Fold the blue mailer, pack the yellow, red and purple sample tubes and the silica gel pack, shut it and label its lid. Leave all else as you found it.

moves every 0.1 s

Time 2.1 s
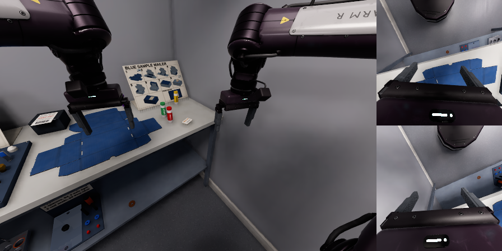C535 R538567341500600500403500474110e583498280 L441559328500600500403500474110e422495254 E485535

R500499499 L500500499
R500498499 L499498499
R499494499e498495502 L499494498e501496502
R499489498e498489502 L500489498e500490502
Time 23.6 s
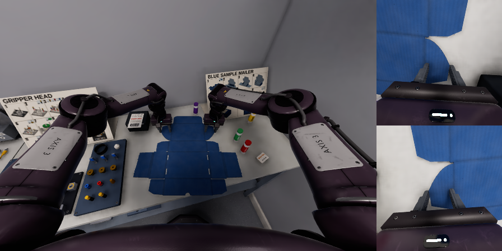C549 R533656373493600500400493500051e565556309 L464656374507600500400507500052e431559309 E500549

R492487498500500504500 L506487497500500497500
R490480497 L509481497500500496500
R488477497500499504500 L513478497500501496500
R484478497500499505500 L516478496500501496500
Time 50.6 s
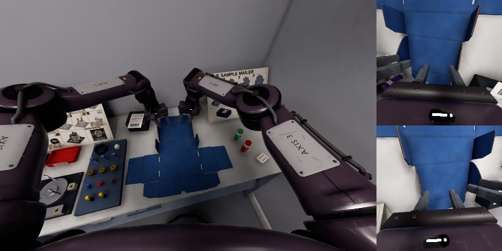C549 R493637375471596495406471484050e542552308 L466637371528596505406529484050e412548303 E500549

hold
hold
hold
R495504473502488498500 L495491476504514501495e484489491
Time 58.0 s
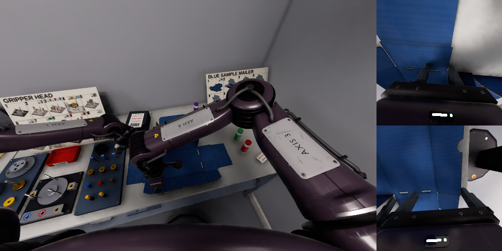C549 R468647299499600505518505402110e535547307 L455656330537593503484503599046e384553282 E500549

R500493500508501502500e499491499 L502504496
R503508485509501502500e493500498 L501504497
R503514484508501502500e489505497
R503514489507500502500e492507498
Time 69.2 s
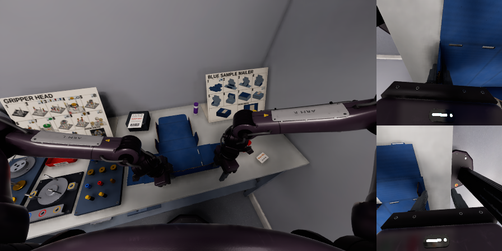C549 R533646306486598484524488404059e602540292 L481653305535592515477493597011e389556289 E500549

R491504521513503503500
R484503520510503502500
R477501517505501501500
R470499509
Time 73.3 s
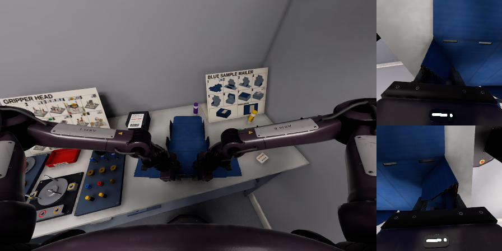C549 R505653307462592507499507400061e597553296 L489654307537593506500493600051e396556294 E500549

R496492497500500500531 L504492497500501500534
R500486489 L500485490
R506476490501500499500 L494476490501500501500e494485495
R511467494500500498500e511477491 L489468494500499502500e490478491
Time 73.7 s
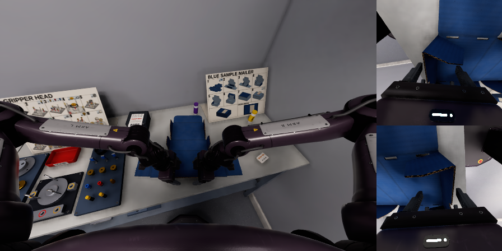C549 R506644305463593507499508400085e599549295 L488645305536593506501493600085e395551294 E500549

R514463496500500498500e512474488 L486464496500499502500e488478487
R517465497499502498525e515478484 L483465497499498503525
R531474498495513497500e524486476 L468474498495487504500
R546485499491526496500e530494469 L453485499491475504500
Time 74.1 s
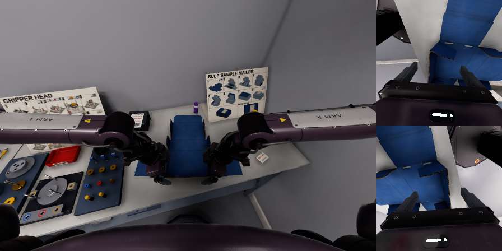C549 R518631304468594508485503401110e607540287 L476632304531595507487498599110e388543286 E500549

R551493501490532495500e529500468 L450493501490468504500
R547498504490533495500e522503473 L453498504490467505500
R542503507490533495500e514504481 L458503507490467505500
R538507511491534495500e509504488 L463507510491466506500
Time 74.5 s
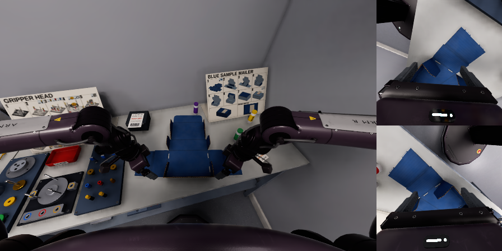C549 R538631307478597507439492421110e617541275 L456631307522597506440509579110e378544273 E500549

R532512513491534495500e502504498 L468512513492466506500
R527516514492534495500e496503506 L474515515493466505500
R521520516493533494500 L480519517493466505500
R515523519494533494500 L484524518493467506500
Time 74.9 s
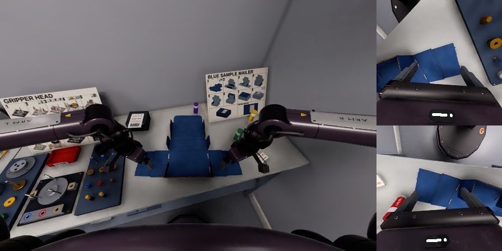C549 R549639314489599504407491464110e617543276 L446639315511599503408510537110e378545274 E500549

R508528521494533495500 L491527521495468506500
R504529521495530495500 L497528522496470506500
R501519513497519496500 L499518514498481504500
R500506504500508499500 L500506504500492501500
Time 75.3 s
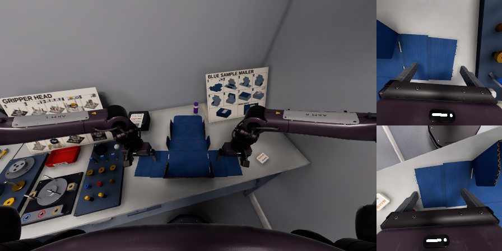C549 R550649321495600500400495500110e610547284 L444649321504600500400504502110e385549283 E500549

R500499498501502500500 L500500498
hold
hold
hold
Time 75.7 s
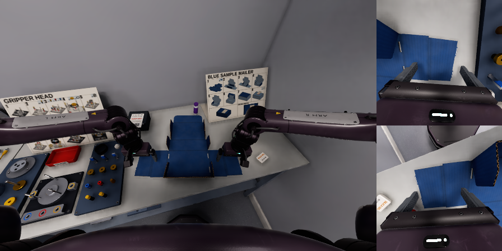C549 R550649321495600501400495501110e610547286 L444649322504600500400504501110e385549284 E500549

hold
hold
hold
L499499499
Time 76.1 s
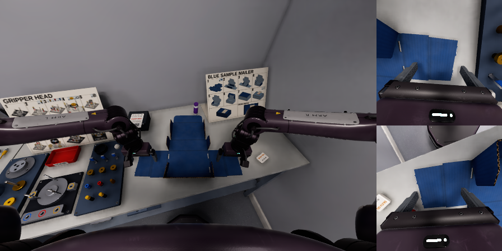C549 R550649321495600500400495501110e610547285 L444649322504600500400504501110e385549284 E500549

hold
hold
hold
R504500503500499500500 L505500501499499500500
R508502507500498499500 L508501502
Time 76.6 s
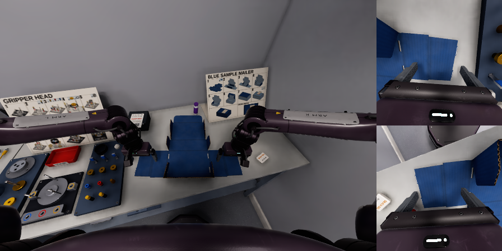C549 R551649322495600500400495500110e610547285 L445649322504600500400504500110e386549285 E500549

R507512505e495502505 L506511501500499501500e509502511
R503521501e494505507 L501520500
R501518499500500500500 L500518499
R499510499 L501511498
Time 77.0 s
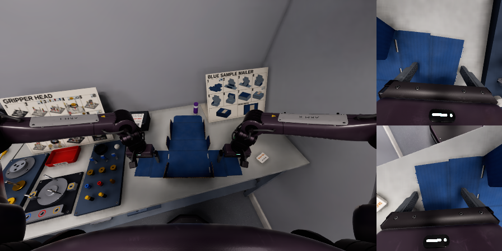C549 R553656323496600500400496499110e608549287 L446656323503600499400503499110e389552288 E500549

R497505499 L502505498
R496502498 L504501499
R493502498 L506501499
R491501499 L508501499
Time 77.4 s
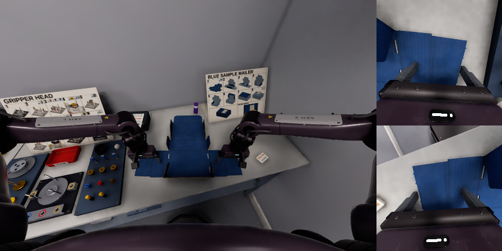C549 R552657324497600500400497499110e607550289 L447657323503600500400503499110e390552289 E500549

R492501499 L507500499
R492499499 L507498499
R492492499500500503500 L507492499500500498500
R491483499 L508483499500500497500
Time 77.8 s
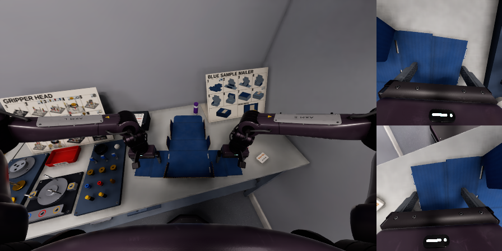C549 R551656323497600500400497499110e607549288 L447656323502600499400502499110e390552289 E500549

R487475499500500504500 L513475499500500496500
R482472498500500505500 L517472499500501495500
R478473498500499506500 L522473499500501494500
R479480499500499506500 L521479500500500494500e503491502
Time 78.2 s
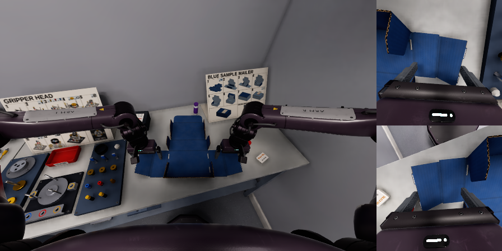C549 R547645324495600500400495499110e608546288 L452645323505600499400505499110e389548289 E500549

R499498500 L500498500
R524514500e513505487 L476515499
R524521498e510507490 L476521497
R513519498e505508496 L487519498501500499500
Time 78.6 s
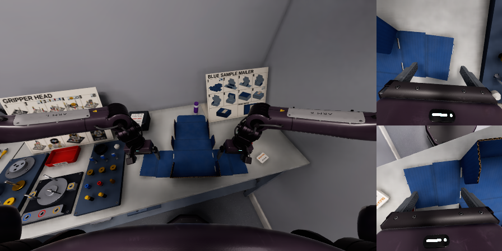C549 R552648323491600500400491499110e611546283 L447648323509600499400509499110e386549284 E500549

R504516499500500502500e501508500 L495516499501500498500
R500512500500500503500e501506500 L500512499500500497500
R499507499e500503501 L501507499
R499502499
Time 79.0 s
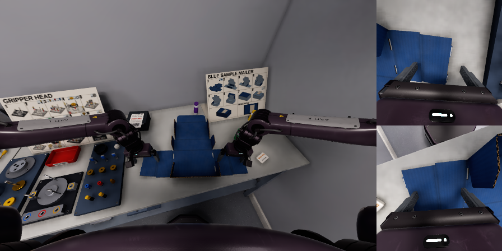C549 R552654323488599500401488499110e612549283 L446654323512599499401511499110e385552284 E500549

hold
hold
L500500499
hold
L500496499500501500500
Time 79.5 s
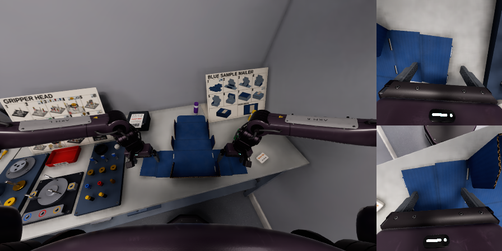C549 R552655323488599500401488499110e612550283 L446655323511599499401511499110e385552284 E500549

L502475499501503500500
L506455499502507499460
L520459499504518499460
L536472499505529498460e515485516
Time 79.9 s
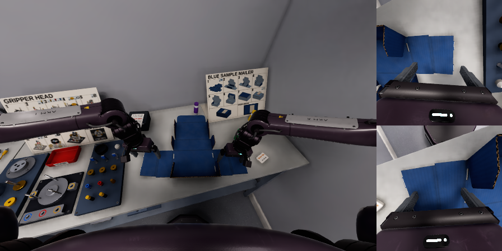C549 R552655324488599500401488499110e612550284 L453639323513599502403513520110e384547283 E500549

L544477500506534498500e521484521
L545477501507535498500
L545479500507535497460
L545483499507535497460
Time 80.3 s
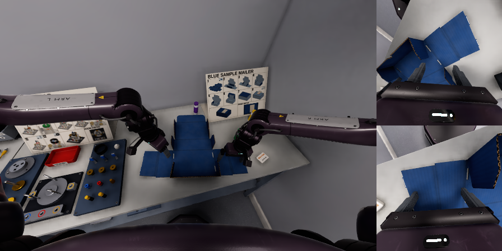C549 R552654323488599500401488499110e612549283 L472629323518598503428511568070e393540291 E500549

L544494499507535497471
L544506500507534497500e532499522
R500500499 L541523500506533497500e534505522
L538536500506531498500
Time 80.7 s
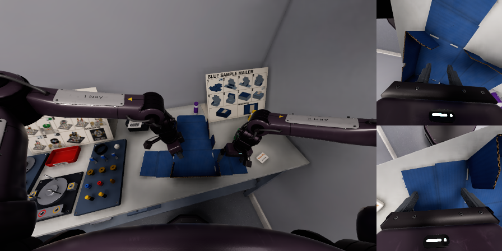C549 R552654323488599500401488499109e612549283 L491635324523597502472505596041e407540300 E500549

L533545500506526498500
L527546499505521498500
L514535499503512498500
L503522499
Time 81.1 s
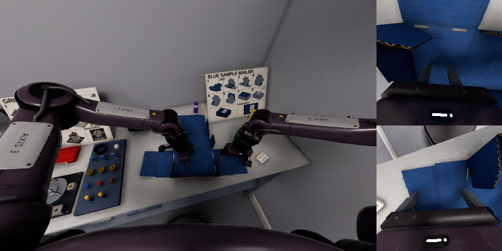C549 R552654323488599500401488499110e612549283 L501653323526597501498500600041e419549307 E500549

L498516499e503506502
R501500499 L497514499e505506501
R512505502500500496500 L499508500
R523509504500499493500
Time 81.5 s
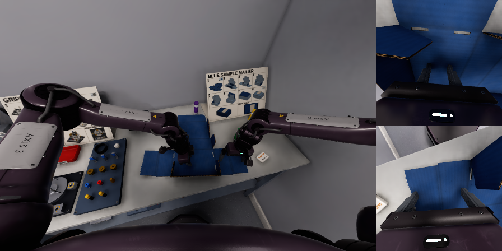C549 R555654325492600500400492498108e612549284 L502655324527596501498500600041e421550308 E500549

R517509504500499495500
R507507502e499507502
R501505501
R498505501
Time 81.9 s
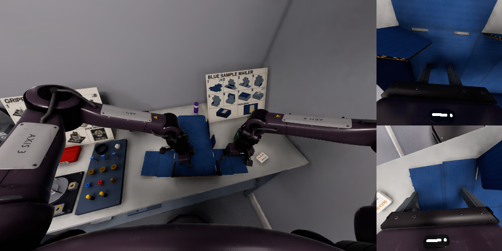C549 R557656325496600500400496498109e611551285 L502656325527596501498500600041e421551308 E500549

R497504501
R497502501
R496495500
R496488500
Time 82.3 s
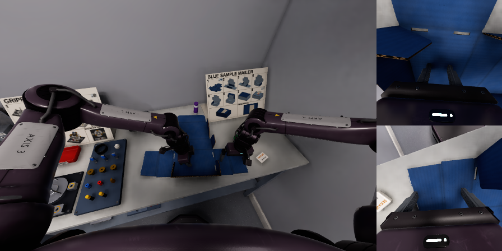C549 R556655325496600500400496498110e610551286 L501656324526597501498500600041e421551308 E500549

R498489500500500502500
R499495500500500502500
hold
hold
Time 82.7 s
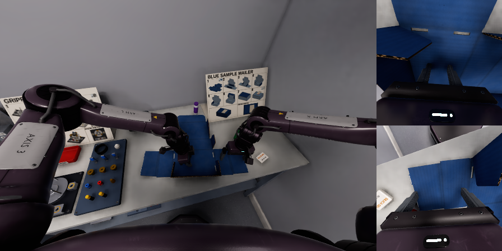C549 R556653325494600500400494498110e612550284 L501656324526597501498500600041e421551308 E500549

hold
hold
hold
R499499500
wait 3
R495488500500500501500
R490477500500500502500
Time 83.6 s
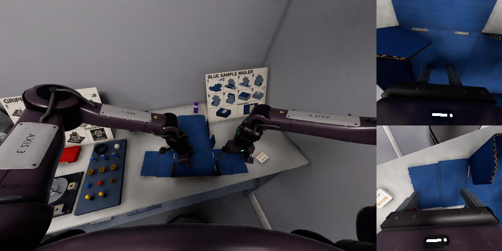C549 R554649325493600500400493498110e612550284 L501656324526597501498500600041e421551308 E500549

R485474499500500502500
R486479499500500502500
R505497500500500502500
R525516500
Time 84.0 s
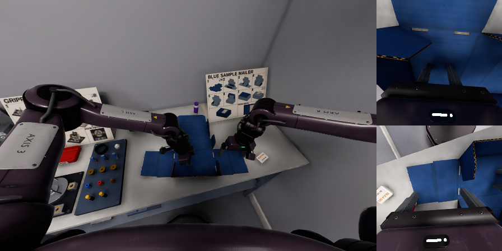C549 R554644325490600500401490498110e613548282 L502656324526596501498500600041e421551308 E500549

R525523500e508506491
R513521500
R503517500500500501500
R499513500500500502500 L497503499500499500500
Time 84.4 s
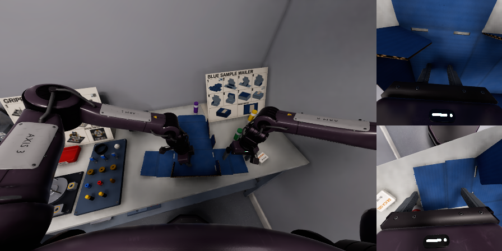C549 R559653325488599500401488498110e615551280 L501656324526597501498500600041e421551308 E500549

R499506500 L492483495499495501500
L485461490498489502540
R498498498 L474454482496478502540
L462462475494469503540
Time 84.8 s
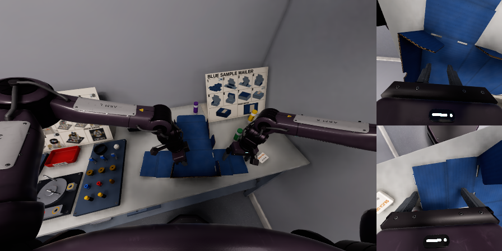C549 R559654325488599500401488498110e615551279 L492641318523597502474504596042e412545303 E500549

L457471478493464503540e464487479
L457479485492463503540
L457487492492463503540
L458494498493462503533
